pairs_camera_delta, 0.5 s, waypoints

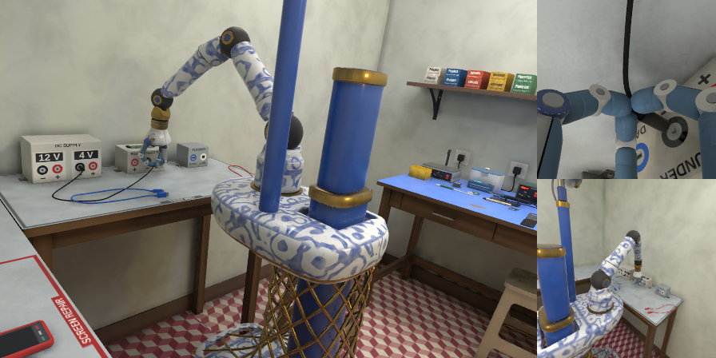R -418 -46 1375, -20 92 34, -78 -36 51, 1, tips 0 -4 133, 10 7 133, -8 5 132. Base. Camera 417, 12 -96 -27

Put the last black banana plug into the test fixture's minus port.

position x=-2 y=+0 z=+4 grip=-1 thumb thumb_x=+0 thumb_y=+4 thumb_z=-3 index index_x=-5 index_y=-4 index_z=-4 middle middle_x=+5 middle_y=-2 middle_z=-3 | base forward=+0 left=+0 turn_left=+0.0
